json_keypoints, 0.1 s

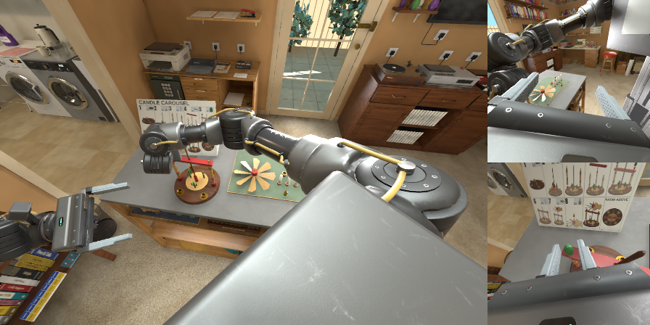R 699 -126 218, 75 -27 -61, -35 -94 -1, 33. L 427 54 369, -37 -93 -7, -88 37 -29, 110. Base. Head -39 50. Camera 110 -49 756, 50 -41 -76, -64 -77 0
{"right": {"points": [609.6, -92.7, 290.8, 708.2, -101.0, 218.1, 689.8, -150.2, 217.7]}, "left": {"points": [471.0, 165.0, 377.0, 369.6, 77.7, 350.0, 484.5, 29.6, 387.3]}, "base": [0.0, 0.0, 0.000], "head": [-0.689, 0.870]}

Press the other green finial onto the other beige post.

{"right": {"points": [598.6, -88.8, 315.0, 697.4, -95.8, 242.3, 679.7, -145.3, 242.0]}, "left": {"points": [470.8, 165.2, 376.9, 369.5, 77.9, 349.9, 484.3, 29.8, 387.2]}}
